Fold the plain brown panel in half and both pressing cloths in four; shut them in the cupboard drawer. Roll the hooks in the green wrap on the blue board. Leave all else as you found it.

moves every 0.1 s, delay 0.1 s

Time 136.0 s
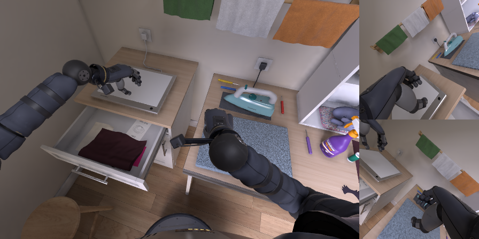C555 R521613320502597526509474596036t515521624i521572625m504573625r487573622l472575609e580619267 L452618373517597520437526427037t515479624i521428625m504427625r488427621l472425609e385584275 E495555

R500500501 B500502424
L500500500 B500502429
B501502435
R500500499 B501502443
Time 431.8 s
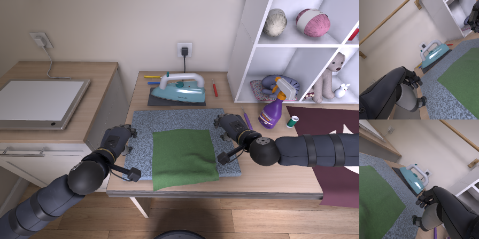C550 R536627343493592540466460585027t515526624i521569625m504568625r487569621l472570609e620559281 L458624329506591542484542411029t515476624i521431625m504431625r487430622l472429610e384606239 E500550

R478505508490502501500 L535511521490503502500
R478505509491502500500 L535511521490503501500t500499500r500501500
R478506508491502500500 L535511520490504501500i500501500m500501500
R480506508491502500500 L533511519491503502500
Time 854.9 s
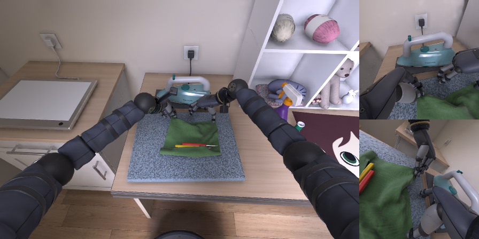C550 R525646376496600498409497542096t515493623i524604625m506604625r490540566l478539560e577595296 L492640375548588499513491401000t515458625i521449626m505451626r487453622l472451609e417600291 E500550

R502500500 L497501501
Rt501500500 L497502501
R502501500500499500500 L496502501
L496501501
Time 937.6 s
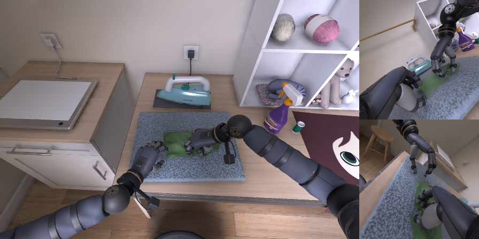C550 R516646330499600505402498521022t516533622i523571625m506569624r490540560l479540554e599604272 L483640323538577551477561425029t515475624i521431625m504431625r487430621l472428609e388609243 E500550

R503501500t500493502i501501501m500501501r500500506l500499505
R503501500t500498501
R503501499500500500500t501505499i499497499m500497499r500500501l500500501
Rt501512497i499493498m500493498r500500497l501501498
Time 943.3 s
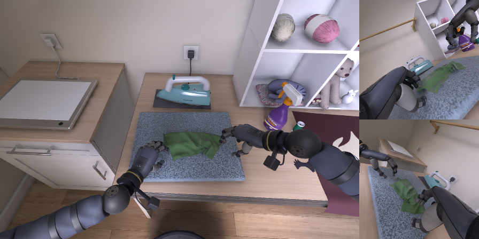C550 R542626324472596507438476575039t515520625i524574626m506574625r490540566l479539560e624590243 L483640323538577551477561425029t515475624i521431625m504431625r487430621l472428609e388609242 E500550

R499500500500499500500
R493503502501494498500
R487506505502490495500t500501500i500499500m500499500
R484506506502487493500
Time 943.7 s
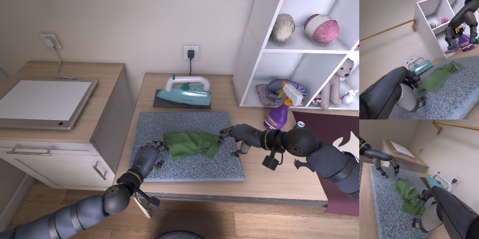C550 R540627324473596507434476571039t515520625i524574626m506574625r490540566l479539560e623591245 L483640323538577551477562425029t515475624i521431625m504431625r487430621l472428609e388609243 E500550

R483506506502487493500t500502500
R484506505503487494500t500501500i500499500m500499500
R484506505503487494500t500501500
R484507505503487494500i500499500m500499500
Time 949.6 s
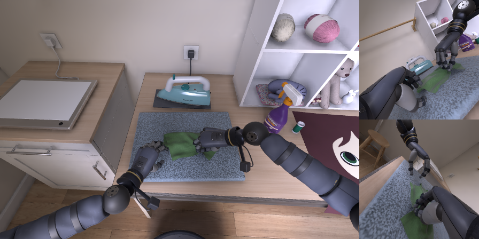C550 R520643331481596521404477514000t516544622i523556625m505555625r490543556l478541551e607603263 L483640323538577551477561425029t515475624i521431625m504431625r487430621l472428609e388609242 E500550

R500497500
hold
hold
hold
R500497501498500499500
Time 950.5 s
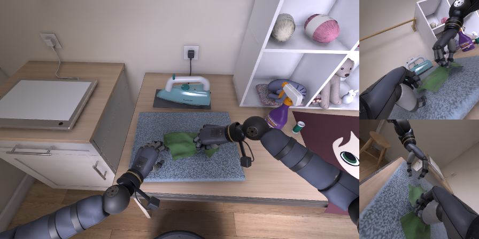C550 R521640332483597517403481514000t516544622i523556625m505555625r490543556l478541551e607602266 L483640323538577551477561425029t515475624i521431625m504431625r487430621l472428609e388609242 E500550

R501493500497500498500
R501493501497500497500
R500493501497499497500
R500492502497499498500
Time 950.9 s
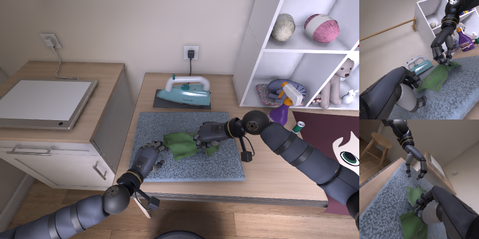C550 R521637332487598513402485515000t516544622i523556625m505555625r490543556l478541551e607600269 L483640323538577551477561425029t515475624i521431625m504431625r487430621l472428609e388609242 E500550

R501492503497500498500
R502492503498500498500
R501492502498500498500
R501492503497500498500
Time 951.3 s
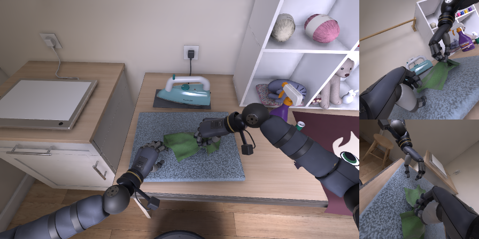C550 R522633333490599509402489515000t516544622i523556625m505555625r490543556l478541551e606598273 L483640323538577551477561425029t515475624i521431625m504431625r487430621l472428609e388609242 E500550

R501492503497499498500
R502493503497499498500
R502493503498500498500
hold
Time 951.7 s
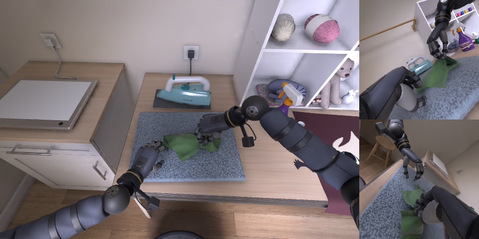C550 R522630334493600505401492514000t516544622i523556625m505555625r490543556l478541551e605597275 L483640323538577551477561425029t515475624i521431625m504431625r487430621l472428609e388609242 E500550

R500498501
hold
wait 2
R501500500497505502500 L505499500501497500500t500501500i500499500m500499500r500499500l500499500
R501500500494510504500 L511498499501494499500t500502500i500498500m500498500r500498500l500498500e515512500
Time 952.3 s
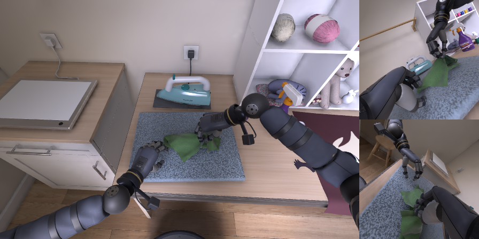C550 R522629334493600505401493515000t516545622i523556625m505555625r490543556l478541551e605596276 L483640323537577552477562425029t515475624i521431625m504431625r487430621l472428609e389610242 E500550

R502500501493512505500 L514498499500493499500
R503499501493512505500 L513498499501493499500t500502500m500498500r500498500l500498500
R502499501494513504500 L513499499501493500500i500499500m500499500
R501500500494513504500 L513498499501493500500t500502500i500499500m500499500r500498500
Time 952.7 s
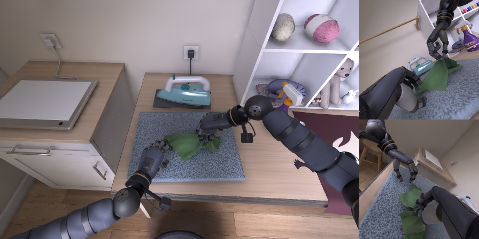C550 R523629334487599497406489531000t516544622i523556625m505555625r490543556l478541551e606597274 L488639323534576556485563424033t515477624i521429625m504429625r487428621l472426609e395615242 E500550

R502500500494512505500 L513497499500493499500i500499500m500499500l500499500
R502500501494512505500 L513498499500493499500t500502500i500498500m500498500l500498500
R502500501493512505500 L513498500501493499500m500499500
R502500500493512505500 L512498500501493500500t500502500i500498500m500499500r500499500
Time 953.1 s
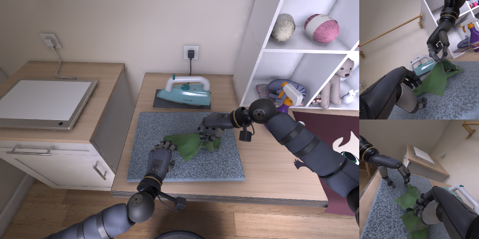C550 R523629334479597491414486549000t516544622i523556625m505555625r490543556l478541551e607598271 L493639323528575559493563423037t515479624i521427625m504427625r487426621l472425609e404621240 E500550

R502500500494512504500 L512498499501493500500m500499500
R501500500494512504500 L513498499501493499500
L516500501501494499500e525508500
R501500500499503501500 L518502503501494499500e527507503
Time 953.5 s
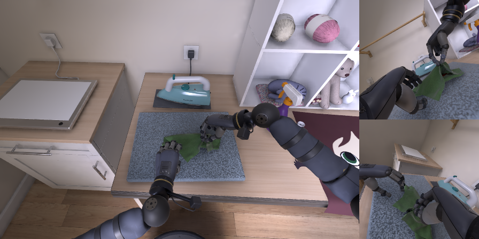C550 R524629334471595486425486565000t516544622i523556625m505555625r490543556l478541551e608599268 L498638323523574563502564423040t515480624i521426625m504426625r487426621l472424609e415625238 E500550

L519504505501494500500
L520504504500494500500
L520503504501494499500
L518503504501495499500
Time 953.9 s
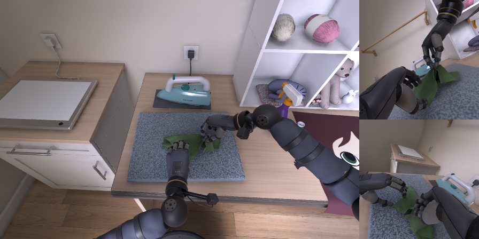C550 R524629334469594486427486567000t516544622i523556625m505555625r490543556l478541551e608600267 L507639324517573566510565425040t515481624i521426625m504426625r487426621l472424609e430629239 E500550

L512504505
L506504506500499500500
L503503506
L502502506
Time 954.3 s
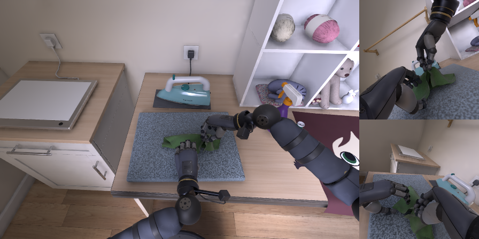C550 R524629334469594486427486567000t516544622i523556625m505555625r490543556l478541551e608600267 L511641326515573567513566426040t515481624i521426625m504426625r487426621l472424609e435630240 E500550

L502501504
hold
hold
hold
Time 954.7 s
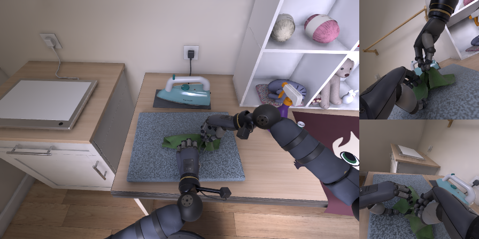C550 R524629334469594486427486567000t516544622i523556625m505555625r490543556l478541551e608600267 L512641328515573567513566426040t515481624i521426625m504426625r487426621l472424609e436630241 E500550

L496497496497502501500i500501500
L492494492495505501500i499500500r500501500
L490493490494506501500t501495500i500502500m500502500
L490493491494506501500t500500501i500499500m500501500
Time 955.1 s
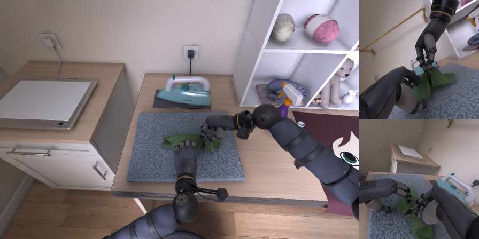C550 R524629334469594486427486567000t516544622i523556625m505555625r490543556l478541551e608600267 L510640326517576563509562422040t515481624i521426625m504426625r487426621l472424609e433629240 E500550

L490494495492508502500t500496500i500503500m500502500e478496508
L490495498491512503500t500501500i500500501m500501500l500501500
L489496500491513504500i500501500m500500499
L489496500490513504500m500499500
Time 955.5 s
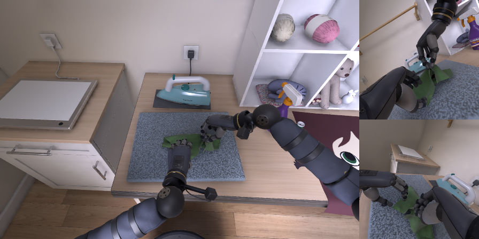C550 R524629334469594486427486567000t516544622i523556625m505555625r490543556l478541551e608600267 L506638323522584550495553415036t515478624i521427626m504428625r487426621l472424609e424628242 E500550

L489496500490513504500
L489495500490514504500
L489496500490514504500m500501500
L489496500490513504500
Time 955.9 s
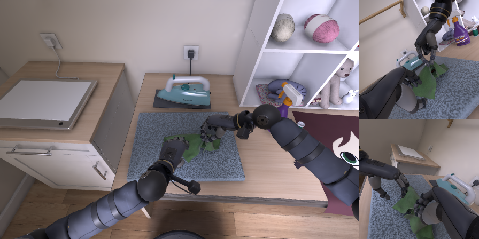C550 R524629334469594486427486567000t516544622i523556625m505555625r490543556l478541551e608600267 L502636323524591533475539411037t515479624i521428625m504427625r487426621l472425609e413623251 E500550

L490496499490513504500
L491496499490514505500r500501500l500501500
L496499500491513506500t500495500i500502500m500501500
L501502500493512507500t500501500i500499500m500499500
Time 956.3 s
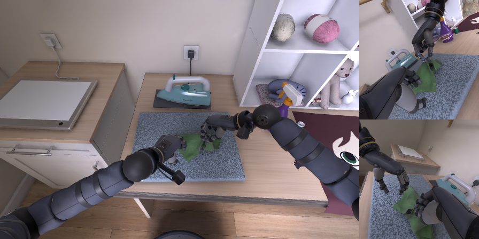C550 R524629334469594486427486567000t516544622i523556625m505555625r490543556l478541551e608600267 L497635322522596516455524414036t515479624i521428625m504428625r487427621l472425609e403615262 E500550

L505503500493512507500t500501500i500500501m500500501
L505503501494513507500t500501500i500500501m500501500
L505502501494513507500i500501500m500501500
L505502501494512507500
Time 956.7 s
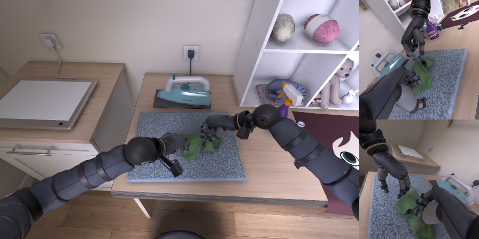C550 R524629334469594486427486567000t516544622i523556625m505555625r490543556l478541551e608600267 L499637322514599503438511422036t515479624i521428626m504428626r487427621l472425609e403609272 E500550

L505503500494512507500
L505503500494512508500r500501500
L505503501494512508500
L505503501494512507500e510488520
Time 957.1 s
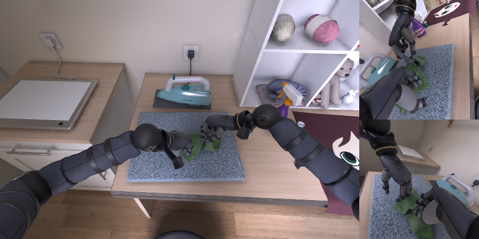C550 R524629334469594486427486567000t516544622i523556625m505555625r490543556l478541551e608600267 L501638322502600493425496434035t515478624i521428626m504428625r487428621l472425609e406604281 E500550

L504504500496507504500
L503506500
L502508500500500500500
L501508500
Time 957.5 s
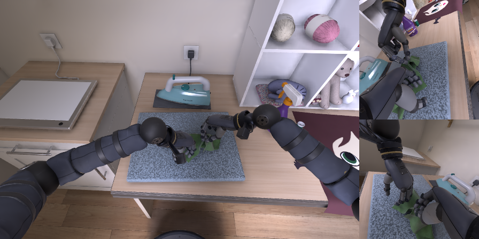C550 R524629334469594486427486567000t516544622i523556625m505555625r490543556l478541551e608600267 L502641322496599488420489442035t515478624i521428626m504428625r487428621l472425609e410602286 E500550

L502507500
L502507500
L502507500
L502507500
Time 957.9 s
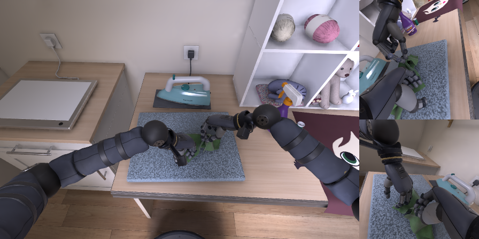C550 R524629334469594486427486567000t516544622i523556625m505555625r490543556l478541551e608600267 L503643322496599488420490441035t515478624i521428626m504428625r487428621l472425609e410603285 E500550

hold
L501502500
L500500500
hold
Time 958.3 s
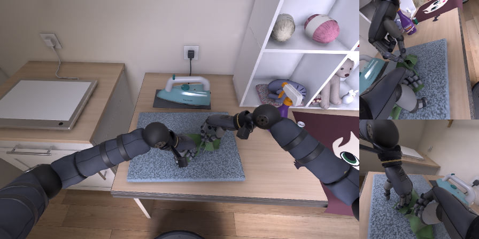C550 R524629334469594486427486567000t516544622i523556625m505555625r490543556l478541551e608600267 L503645322496599488420490441035t515478624i521428626m504428625r487428621l472425609e411604285 E500550

hold
hold
hold
L500499500
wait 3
R499500499501499499500 L498500499
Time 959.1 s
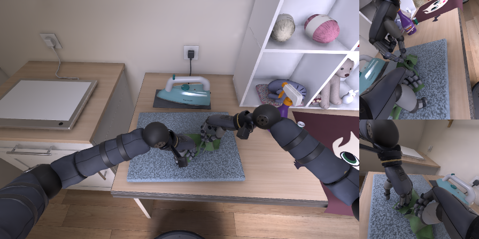C550 R524629334469594486427486567000t516544622i523556625m505555625r490543556l478541551e608600267 L503645322496599488420490441035t515478624i521428626m504428625r487428621l472425609e411604285 E500550

R497500497502498498500 L496500498
R496499496503497498500 L494500498
R497499496503497498500 L494500498
R498500497503498498500 L495500498
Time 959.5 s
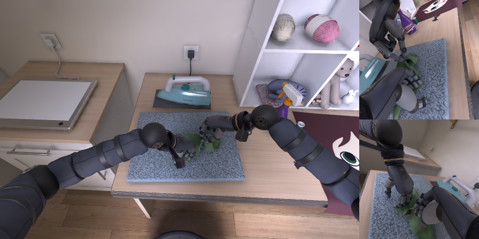C550 R523629333472595488424486564000t516544622i523556625m505555625r490543556l478541551e608600267 L501645321496599488420490441035t515478624i521428626m504428625r487428621l472425609e410604284 E500550

R497500497502498498500 L496500498
R497500496502498498500 L495500498
R497499496503497497500 L495500497
R497500496503497497500 L495500497
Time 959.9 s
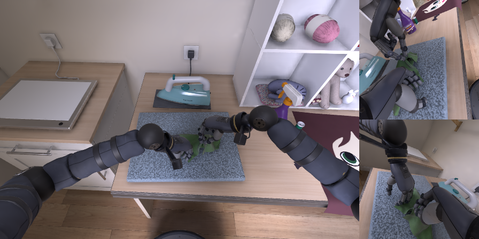C550 R522629332476597491422486561000t516544622i523556625m505555625r490543556l478541551e608600267 L499645320496599488420490441035t515478624i521428626m504428625r487428621l472425609e407603283 E500550

R497500496503498498500 L495500498
R497500496503498499500 L495500498
R497501496503497498500 L495500498
R497501497503497498500 L495500498
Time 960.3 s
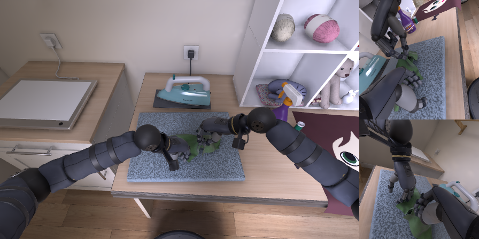C550 R521629330479598495419486557000t516544622i523556625m505555625r490543556l478541551e608600267 L497645319496599488420490441035t515478624i521428626m504428625r487428621l472425609e405603282 E500550

R497500497502498498500 L494500498
R497500496502498498500 L495500498
R498500496503498498500 L496500498
L497499499
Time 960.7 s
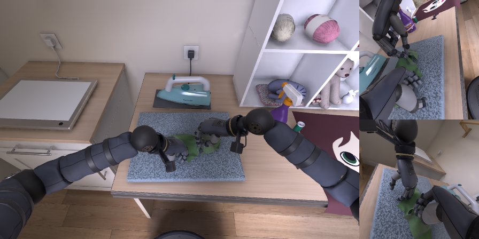C550 R520629329482598498417486554000t516544622i523556625m505555625r490543556l478541551e608600268 L495645319496599488420490441035t515478624i521428626m504428625r487428621l472425609e403603281 E500550

R500500499
L500500500
hold
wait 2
L496496499500501500500
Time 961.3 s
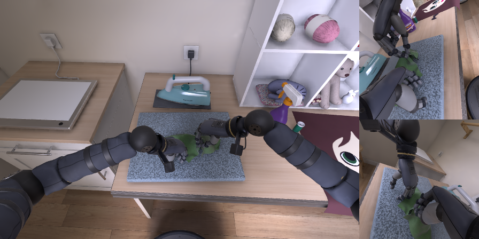C550 R519629329483598499417486553000t516544622i523556625m505555625r490543556l478541551e608600267 L494645318496599488420490441035t515478624i521428626m504428625r487428621l472425609e403602281 E500550

L493493497500502500500
L491492496500503500500
L492492495500503500500t500503500i500497500m500497500r500497500l501498500
L490493495500503501500
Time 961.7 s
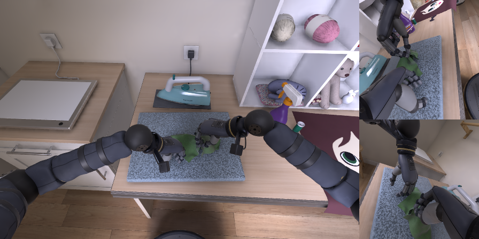C550 R519629329483598499417486553000t516544622i523556625m505555625r490543556l478541551e608600267 L492642317495599488418490444035t515478624i521428626m504428625r487428621l472425609e400601280 E500550

R500500500 L489495494501503503500t500504500i500496500m500496500r500496500l500496500
L488496493501504503500t500504500i500496500m500496500r500496500l500496500
L488495492501504503500t500504500r500496500l500496500
L488495492500504504500t500505500i500495500m500495500r500495500l500495500
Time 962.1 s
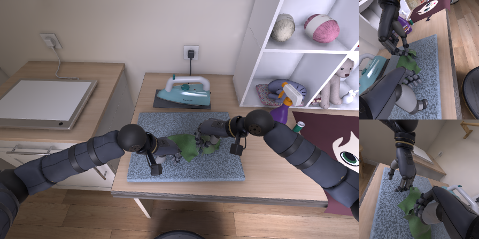C550 R519629329483598499417486553000t516544622i523556625m505555625r490543556l478541551e608600267 L487640314492599490415488448045t515483624i521423626m504423625r487423621l473421610e396598279 E500550

L489495492500504504500i500497500m500497500l500497500
L489496493501504503500t500506500i500494500m500494500r500494500l500495500
L489496493501503503500l500496500
L493498495500502502500
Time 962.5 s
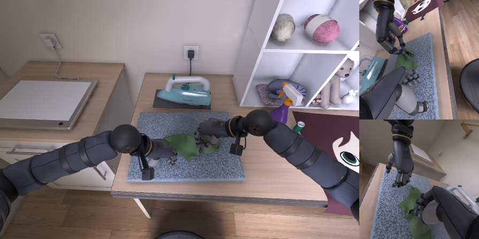C550 R519629329483598499417486553000t516544622i523556625m505555625r490543556l478541551e608600267 L481638311485599492413483453058t515489624i521417626m504417625r487416621l472414610e392595278 E500550

L497499498
hold
hold
Lt501500500i500499500
Lt516492501i501490499m500496501r500499500
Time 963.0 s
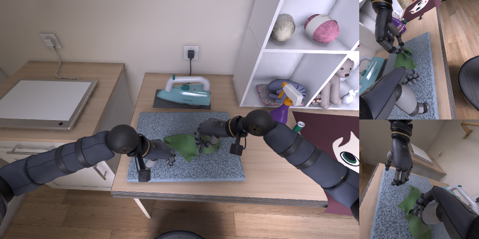C550 R519629329483598499417486553000t516544622i523556625m505555625r490543556l478541551e608600267 L480637310485598492413483454060t515491624i521416626m504416625r487415621l472413610e391595278 E500550

Lt542471495i502472493m500484501r500489501l499497499
Lt553448479i504454482m500460496r498473498l495487495
Lt537432461i504460480m500446484r497458489l492477488
Lt498431454i503474483m501456481r496455477l490473482
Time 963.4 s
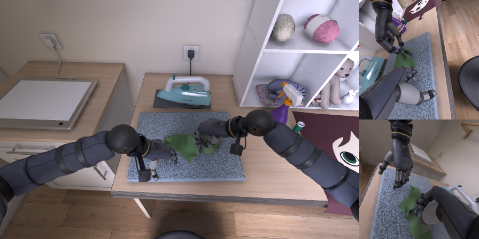C550 R519629329483598499417486553000t516544622i523556625m505555625r490543556l478541551e608600267 L480637310485598492413483454058t557465620i523387619m504396627r487402622l471409608e391595278 E500550

Lt484455468i502489490m501477485l493477481
Lt485480486i501493492m500490491r498486488
Lt493494495i501495494m500493493r499495495
L501500500t497498499l499499498
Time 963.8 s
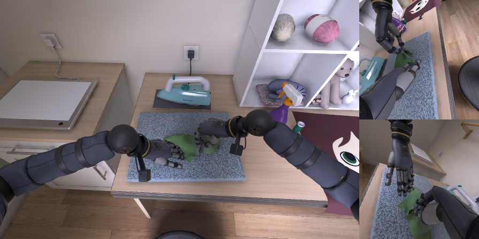C550 R519629329483598499417486553000t516544622i523556625m505555625r490543556l478541551e608600267 L480637311485598492413483454027t559398575i526360600m505352607r483358600l461378587e391595278 E500550

L504504500r500498498
L507507500t499500501r500499499
L509509501
L510509501
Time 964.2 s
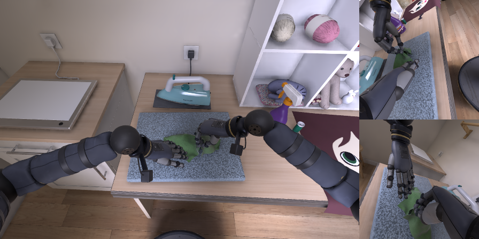C550 R519629329483598499417486553000t516544622i523556625m505555625r490543556l478541551e608600267 L482639311485598492413482454029t556396574i527357597m504347602r482355597l460378585e393596278 E500550

L509509501
L509508501
L505506500
L502505500
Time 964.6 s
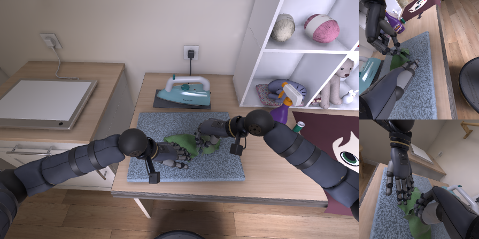C550 R519629329483598499417486553000t516544622i523556625m505555625r490543556l478541551e608600267 L486643311485598492413482454029t555396574i527357597m504347602r482355597l460377585e396599279 E500550

L500504500
L500504500
L500504500
L500504499
